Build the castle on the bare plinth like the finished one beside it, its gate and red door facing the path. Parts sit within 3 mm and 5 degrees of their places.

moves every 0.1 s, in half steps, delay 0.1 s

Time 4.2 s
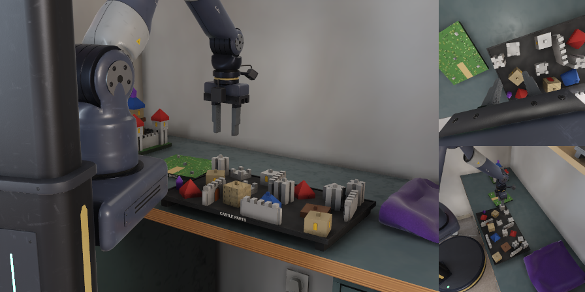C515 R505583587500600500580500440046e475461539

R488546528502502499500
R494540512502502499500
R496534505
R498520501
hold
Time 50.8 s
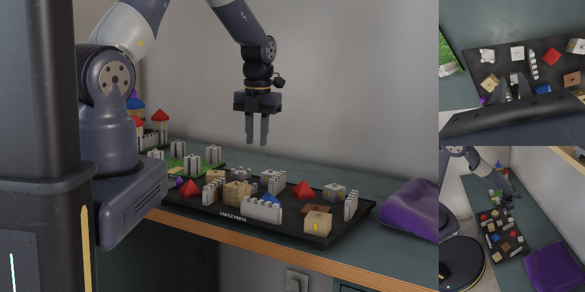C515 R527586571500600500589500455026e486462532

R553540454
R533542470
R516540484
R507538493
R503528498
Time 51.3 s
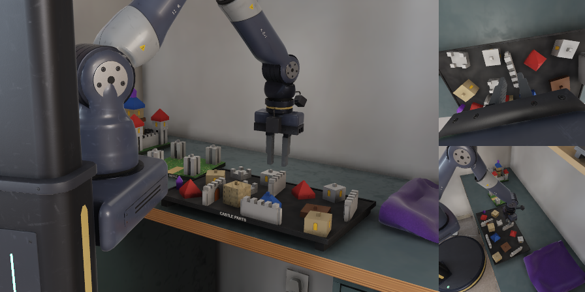C515 R537596562500600500589500454026e497469531

hold
hold
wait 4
R497500499
hold
hold
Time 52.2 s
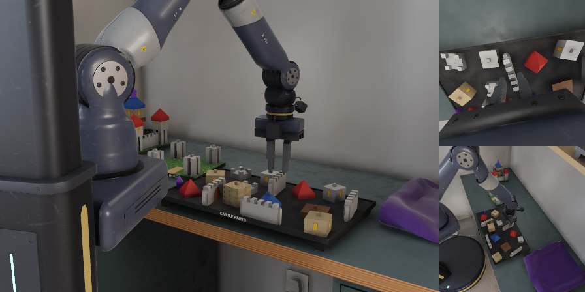C515 R537599562500600500589500454026e498471532

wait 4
R500506500500498500500
R500516500
R500526500
R499532498
R499528498
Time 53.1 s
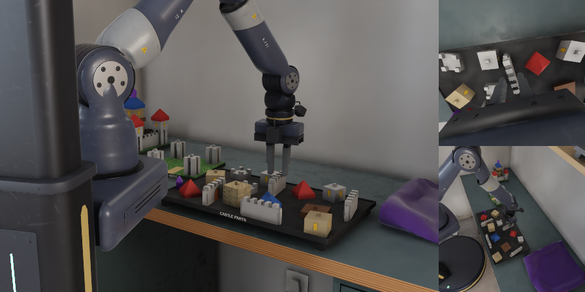C515 R537602562500600500589500455026e500473533

R500522500
R500510500
hold
hold
R499498498500500500474
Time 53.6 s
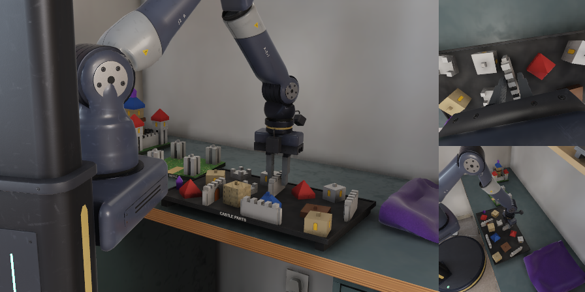C515 R537607562500600500589500455026e502476535

R499500498
hold
hold
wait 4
R500488500
R500474500
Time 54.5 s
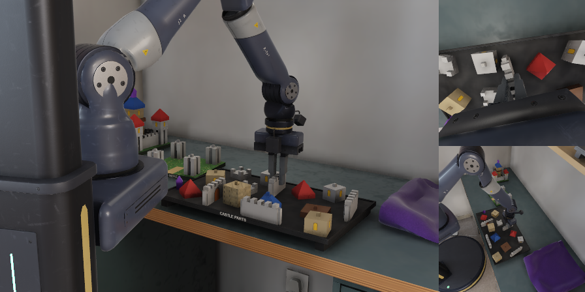C515 R537607562500600500589500455013e502476535

R499450498
R496432501
R487424509
R474424523
R458436541
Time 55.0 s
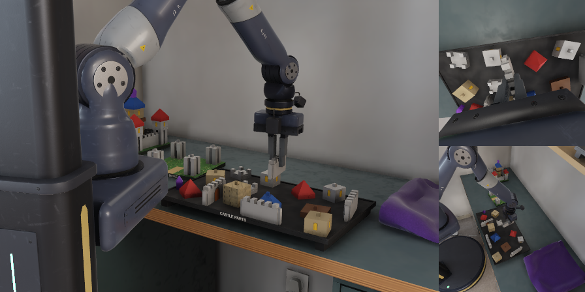C515 R536594563500600500589500455013e496468531

R443454554
R433472566503502501500
R428486572
R424492577
R423494575502500499500
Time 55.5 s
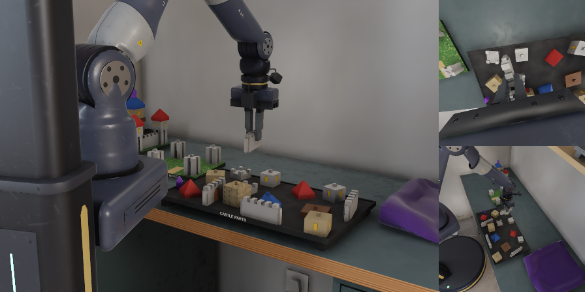C515 R521583578500600500589500454013e483462534

R423494575
R425494574503500501500
R425494574503500501500
R425496574
R425496574503502501500
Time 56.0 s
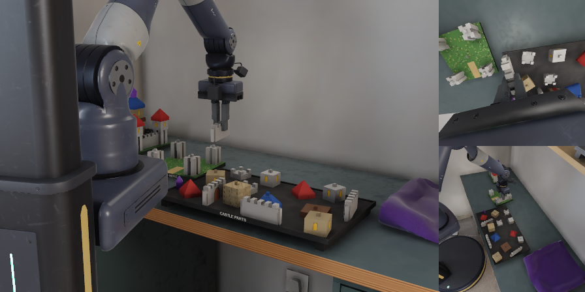C515 R500582599501600501589500454013e472463544

R425494574
R425492574503500501500
R425494574502500499500
R425498574
R426504573503500501500
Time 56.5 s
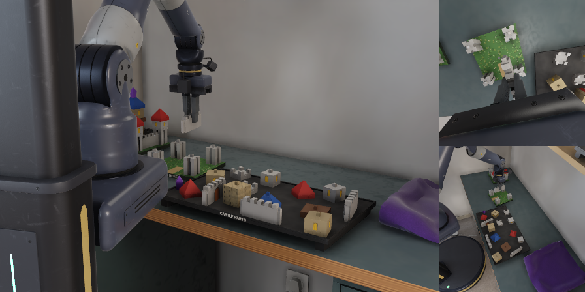C515 R480581619502600502588499453013e462469553

R433518566504500499500
R444530553
R463536535
R479538519
R491536508
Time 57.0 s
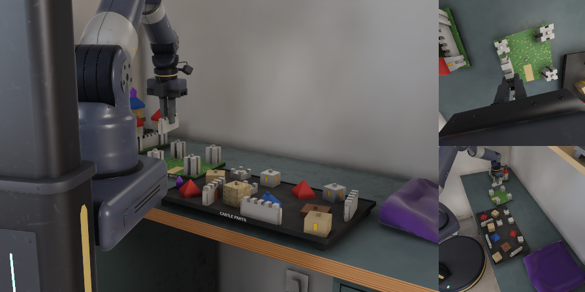C515 R464587635503600504588499453013e454479564

R497532502
R500518500
hold
hold
R501498497
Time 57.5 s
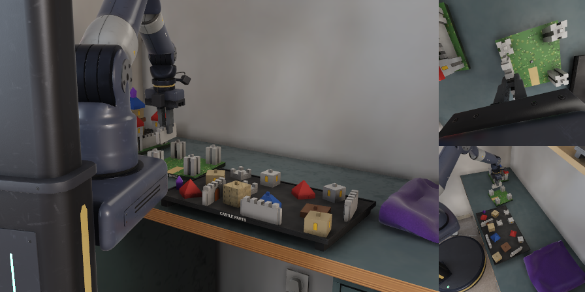C515 R462593637503600504588500453013e453483567

hold
hold
R502498496
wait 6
R502512499
R502526499
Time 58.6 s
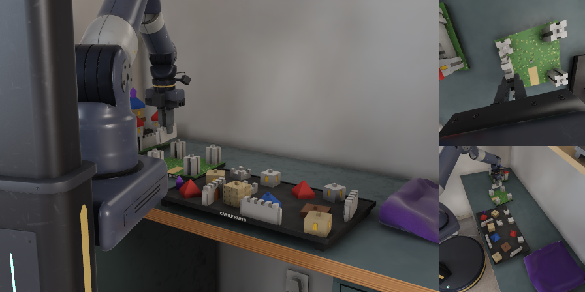C515 R462594636503600504588500453013e453483567

R502524499
R500512500
R499504498
R501502497
R501504497497502502500
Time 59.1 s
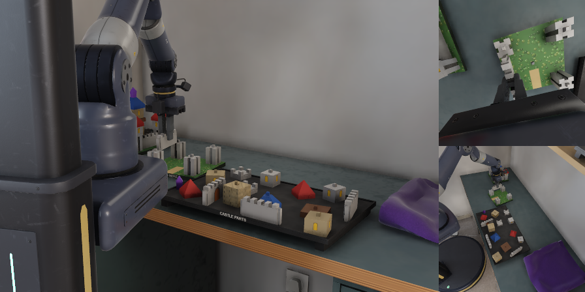C515 R462598636503600504588500453013e454486568

R501510497493502505500
R502530499493500505500
R502546499
R500546500498500501500
R500536500
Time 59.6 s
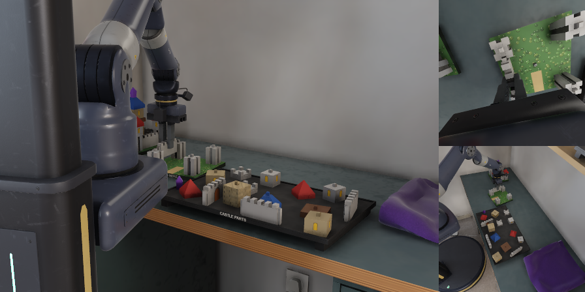C515 R463606636500600500588500453013e455492571

R502524499
R502512499
R501504497
hold
hold
R501500497500500500510
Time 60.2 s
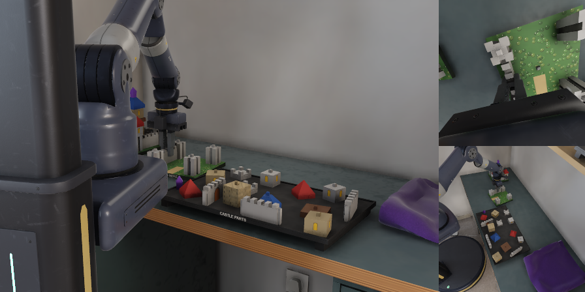C515 R463611637500600499588500453013e455496573

hold
hold
hold
R500494500
R500482500
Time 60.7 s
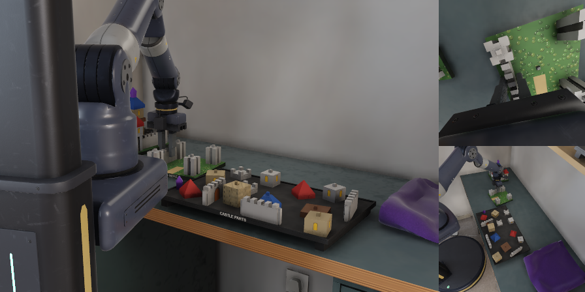C515 R463611636500600499588500453023e455496573

R502464499
R502442496
R504424492500500500503
R515424483
R530432470
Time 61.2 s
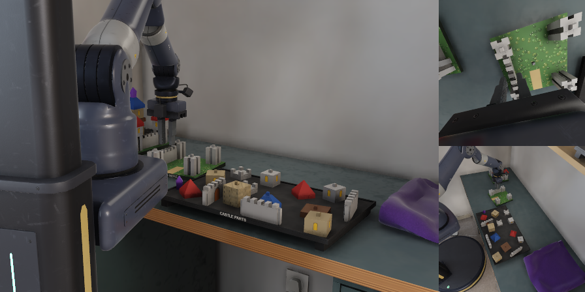C515 R463600636500600500588500453026e455489570

R547446453
R562462438500498500500
R572478428
R577490422
R577496422
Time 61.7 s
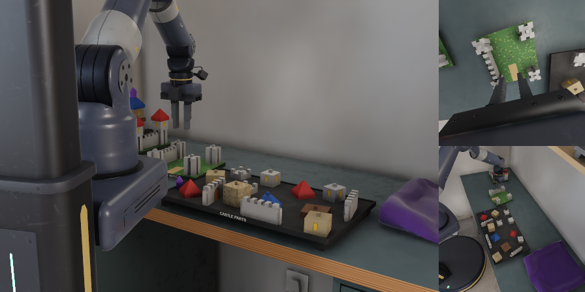C515 R476587623500600500589500454026e461475559

R576498420499498498500
R576498420
R579498421500498500500
R579498421
R575498422
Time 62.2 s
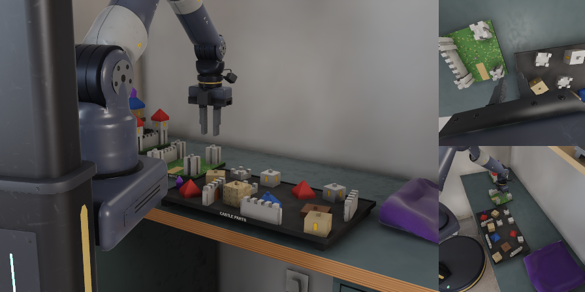C515 R497587602500600500589500455026e472467548

R576496420
R578496419499498498500
R579498421
R577498422
R575498422
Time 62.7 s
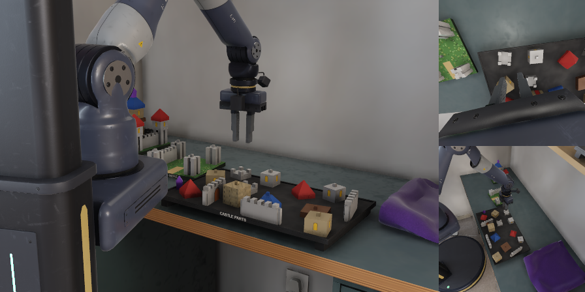C515 R518586581500600500590500456026e483464537

R576498420498498501500
R577498422
R577498422
R575498422
R575498422499498498500
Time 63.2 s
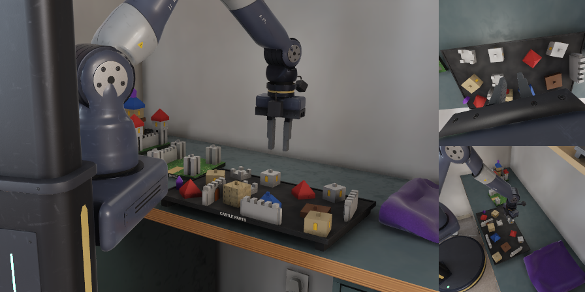C515 R539586561499600500590501457026e494464527

R576498420
R576498423
R576500423
R576504423
R568518429499498498500
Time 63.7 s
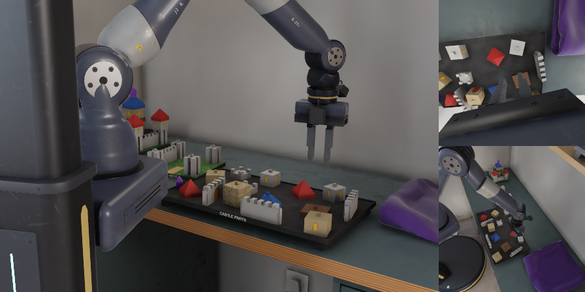C515 R560586540499600500590501457026e504468516

R557532441
R539540458
R522542475
R510538490
R504532495
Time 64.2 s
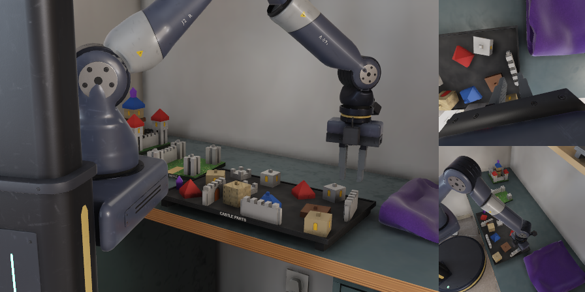C515 R573594526499600500591501458026e515477510

R501520497
hold
hold
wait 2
R498498501
R497498502
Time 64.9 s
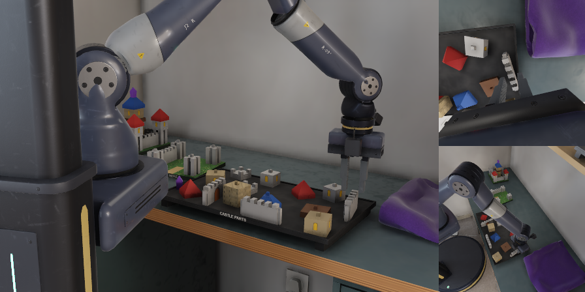C515 R574599525500600499591500458026e517480510

R497498502
hold
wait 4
R498508501
R498518501503500501500
R500528500
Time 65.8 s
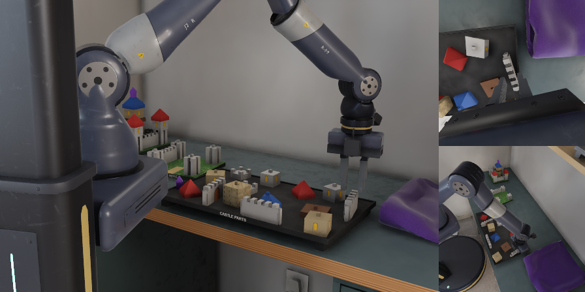C515 R574600526500600499591500458026e517480511

R499532498500500500500
R497528499
R498520501
R500510500
hold
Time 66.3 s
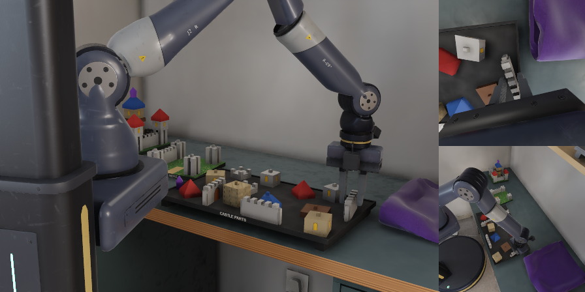C515 R574607526499600500591501458026e520485511

hold
R497500499500500500474
hold
hold
hold
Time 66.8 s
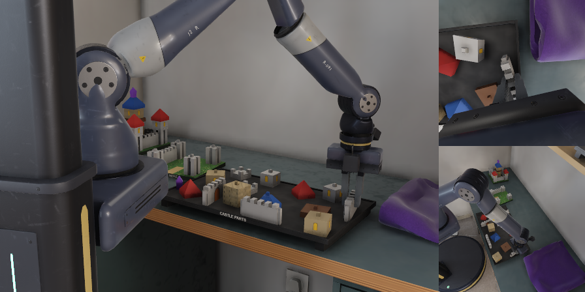C515 R574608526499600500591501458014e520485511

hold
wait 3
R500488500
R500474500
R497452502
R492436506
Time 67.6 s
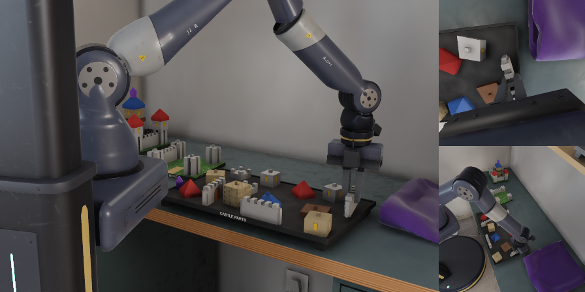C515 R574604526499600500591501458013e519484511

R481430518
R468436532
R453450552
R442464567502502499500
R435478574
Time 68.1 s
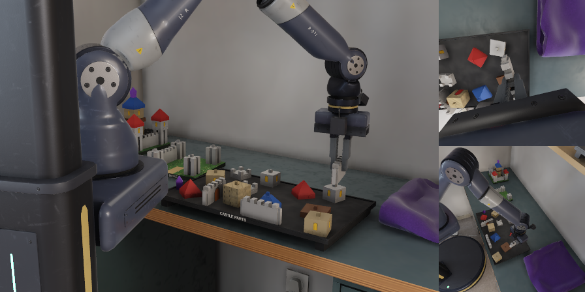C515 R566589535500600500591500458013e510472513

R431488577503502501500
R431494577
R430494578
R429494581502502499500
R431494579
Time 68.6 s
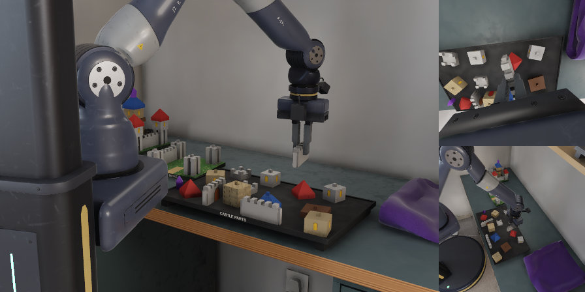C515 R548586556500600501590500457013e499466523

R430494578
R430494578503502501500
R431494579
R433494578
R431494577502500499500
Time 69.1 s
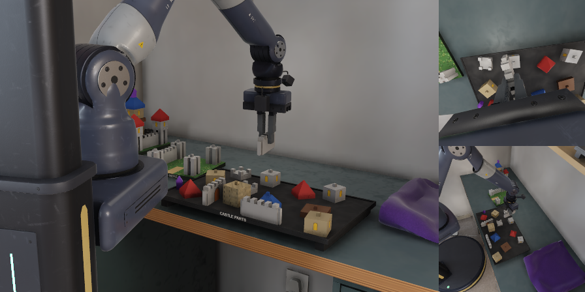C515 R529585577501600502589500455013e489464533

R430494578502502499500
R430494578503502501500
R430494578
R430494578503502501500
R431494577
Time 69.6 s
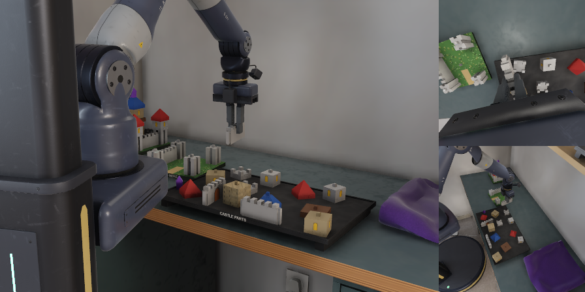C515 R510583598502600503589500454013e478466543

R431498577
R433504576502500499500
R441516565502502499500
R453526555
R471530535
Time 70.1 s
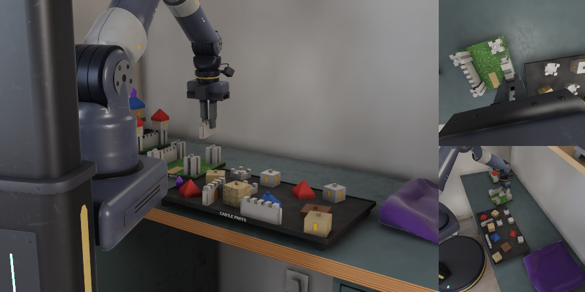C515 R493585618503600503588499453013e469471554

R485530517
R493526505
R497522502
R499512498
hold
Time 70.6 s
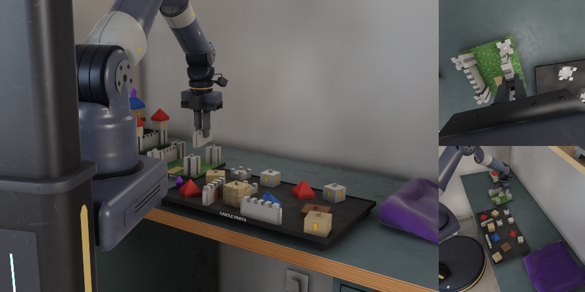C515 R490593622502600504588500453013e468478559

R501498497
hold
hold
hold
R502498496
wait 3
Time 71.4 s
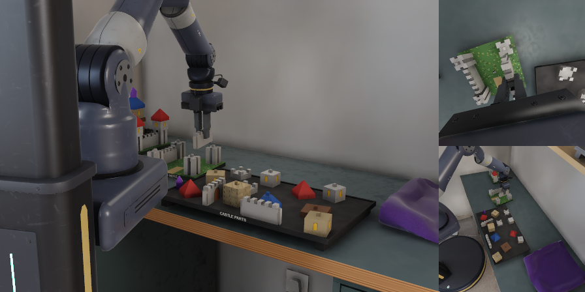C515 R490593622502600504588500453013e468478560

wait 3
R501514497
R501526497503500501500
R501526497
R499514498
R499506498
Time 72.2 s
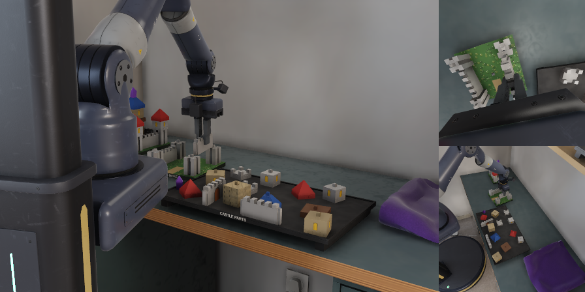C515 R490598622502600505588500453013e469480561

R499502498498500501500
R501504497497500502500
R501510497495500503500
R502528499495500503500
R500546500495500503500
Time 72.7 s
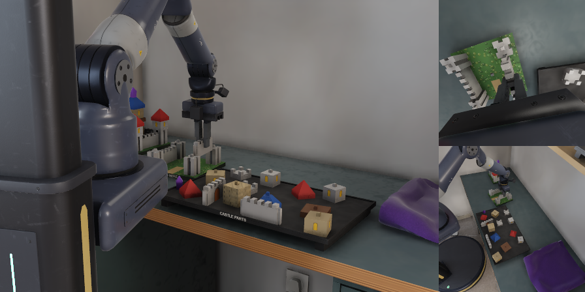C515 R490600622500600502588501453013e469482562

R500548500
R500538500
R501522497
R501512497
hold
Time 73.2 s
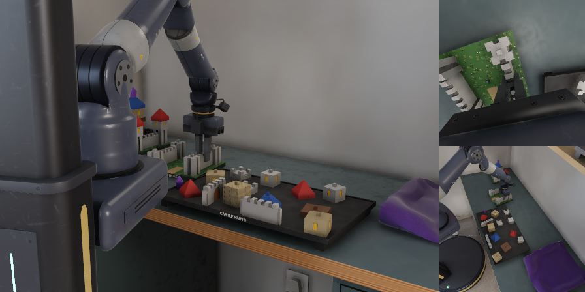C515 R490611622499600500588501453013e471490567

R500500500
hold
hold
R499500498500500500510
hold
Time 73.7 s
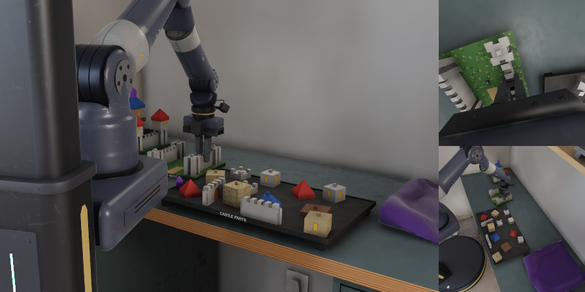C515 R490611622499600500588501453014e471490567

hold
hold
R501496497
R501482497
R501464497
R501440497
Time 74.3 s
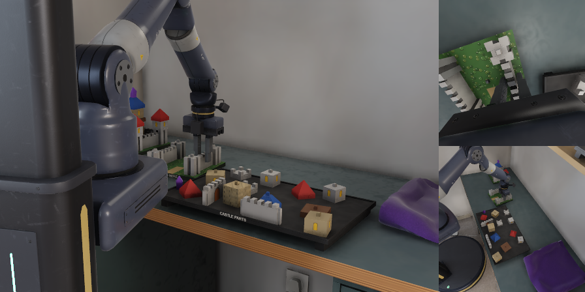C515 R490610622499600500588501453023e471490566

R502424492500500500503
R503422476
R505430458
R507446432
R511462410
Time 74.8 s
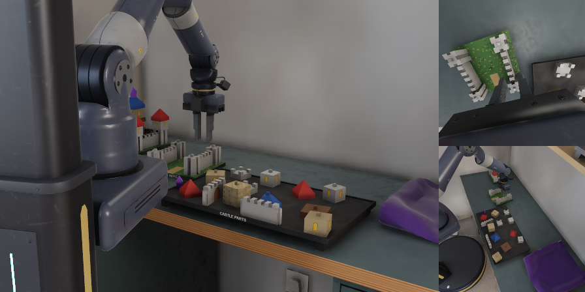C515 R490592617499600500588501453026e469476558

R513476396
R513488392
R512494387
R511496390
R511496390
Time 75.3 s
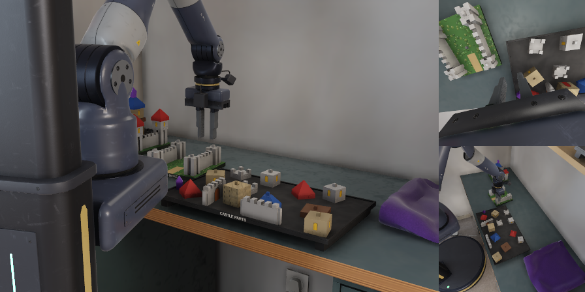C515 R494586590499600500588501453026e470462542

R513496389499502498500
R513498389
R513504392
R511518403
R511532417
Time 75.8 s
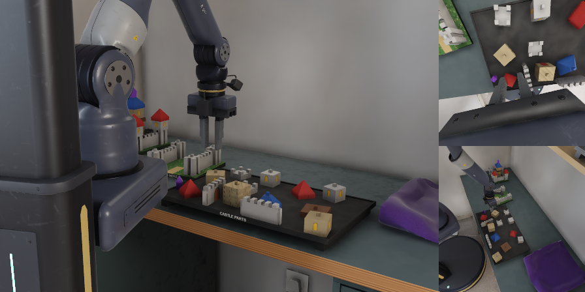C515 R497586561500600501588501452026e472453527

R507540444
R504540468
R501538484
R502534492
R501522497
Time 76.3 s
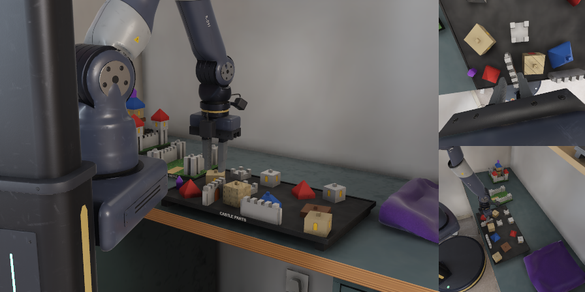C515 R498596547500600500588501452026e480457527

hold
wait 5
R500500500
hold
hold
hold
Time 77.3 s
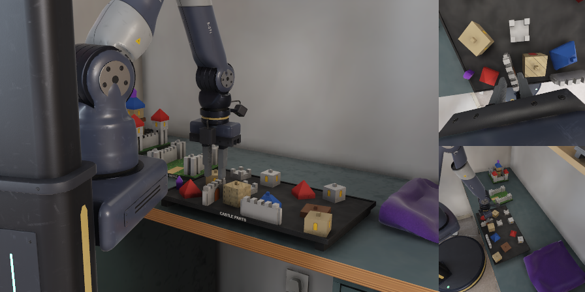C515 R499599547500600500588500452026e482459529

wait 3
R497508499
R497518499
R499528498
R500534500
R500530500
R500520500
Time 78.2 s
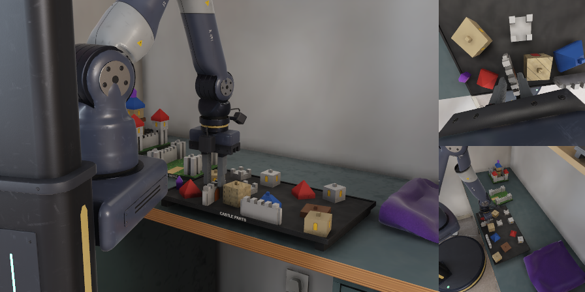C515 R498604547500600500588500452026e485463533

R500510500
hold
hold
R499498498500500500474
hold
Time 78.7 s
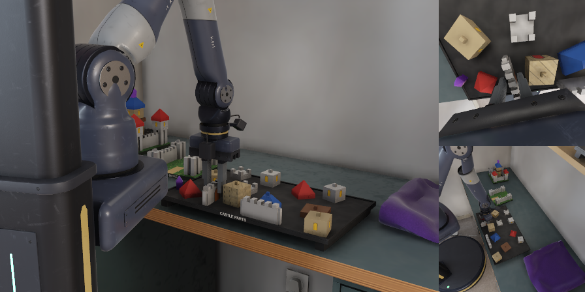C515 R498607547500600500588500452026e487465535

R501500497
hold
hold
R500502500
hold
hold
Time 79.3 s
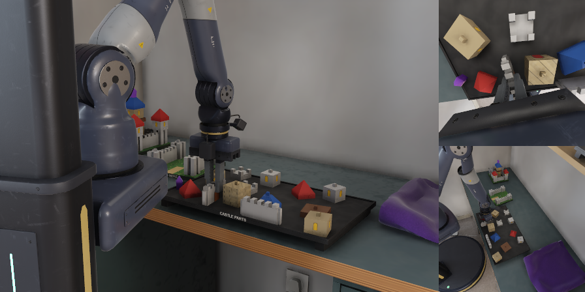C515 R498607547500600500588500452013e487465535

R500490500
R500476500
R498452501500498500500
R496434508500494500500
R489428522500484500500
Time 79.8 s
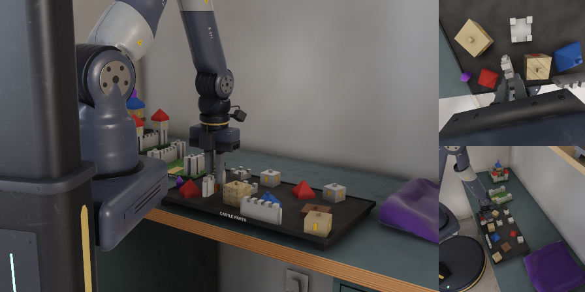C515 R498600548500600500588500453013e484461532

R482434537500474500500
R478450549500468500500
R477466555501464502500
R475480556503462501500
R475486556503462501500
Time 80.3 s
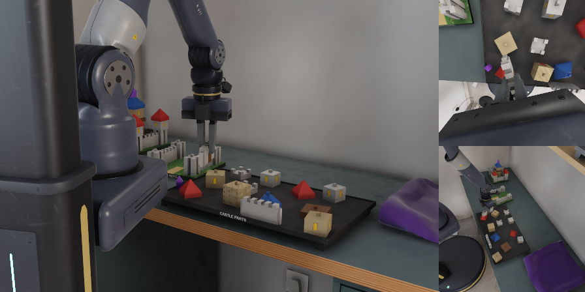C515 R493586559499600500598501478013e471453526

R477490558502462499500
R477492555502464499500
R477494555503464501500
R475494556501462502500
R475492556501462502500
